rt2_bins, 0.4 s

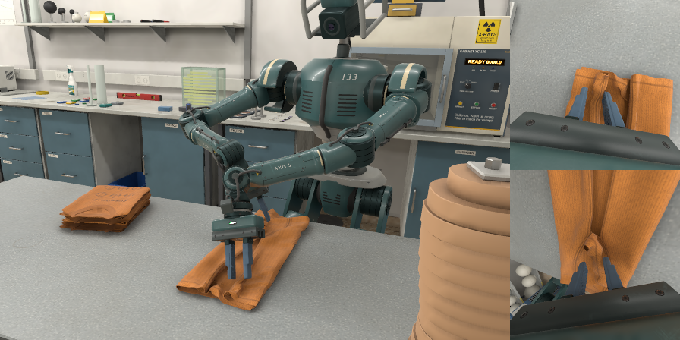R 380 -70 850, -21 36 -91, 45 -79 -42, 29. L 631 34 841, 44 36 -82, 20 -93 -30, 28. Base. Camera 1231 451 1302, -81 -51 -29, -54 84 2

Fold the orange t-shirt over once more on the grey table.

0 131 111 162 110 117 126 183 114 126 165 99 135 126 181 128 128 128
